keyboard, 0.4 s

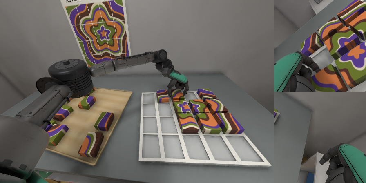R 493 157 87, 0 100 0, 40 0 92, 40, tips 15 9 124, 15 84 125, 6 44 74, -9 40 66, -21 39 60. L 181 343 419, 0 100 -1, -100 0 5, 34, tips 16 -13 124, 15 -79 125, 6 -45 62, -10 -43 56, -22 -42 51. Base. Head 24 26. Camera 383, -5 59 80, 100 8 0

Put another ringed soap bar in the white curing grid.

R> x1 L> z5 thumb -2 19 2 index -1 -18 2
